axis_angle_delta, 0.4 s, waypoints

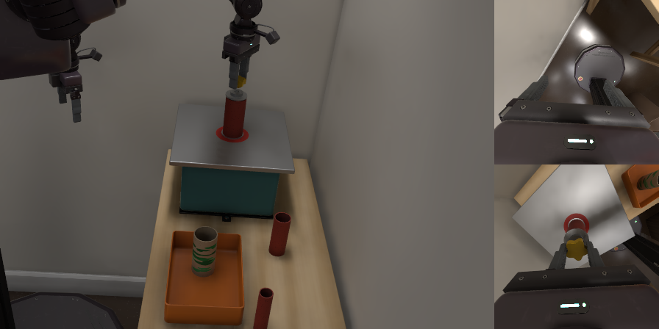R 573 -47 351, 0 0 -100, -89 -45 0, 38. L 221 255 192, 0 0 -100, 0 -100 0, 110. Base. Camera -173 -1101 939, 51 66 -55, 83 -55 11

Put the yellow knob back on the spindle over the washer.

right position: 0.0 0.0 -1.0; rotation: 0.00 0.01 1.00 8.6; gripper: 3.0
left position: 0.0 0.0 0.0; rotation: 0.44 -0.89 -0.07 0.1
base: 0.0 0.0 0.0
